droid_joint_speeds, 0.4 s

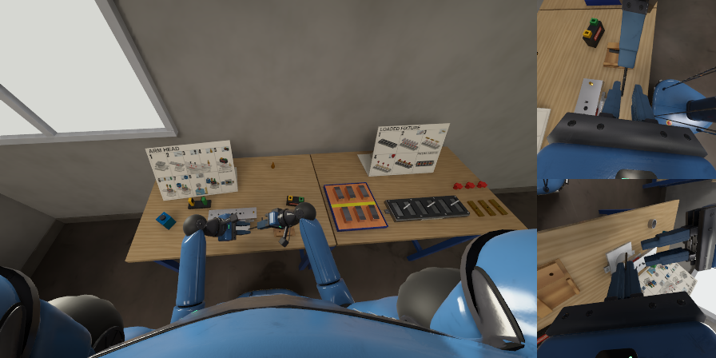R joints -13 -8 114 41 -85 15, 404 5 166, 13 70 -70, -9 71 69, 4. L joints 1 -13 119 42 -91 92, 395 68 167, 20 -67 -71, -97 -2 -25, 22. Torso joints 831. Base. Camera 104 -6 889, 60 -4 -80, -7 -100 0

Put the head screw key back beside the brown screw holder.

[0.07, -0.08, 0.03, 0.09, 0.08, -0.24, 1.00, -0.02, 0.00, 0.00, 0.00, 0.01, 0.02, 0.76, 0.000, 0.000, 0.000, 0.000]
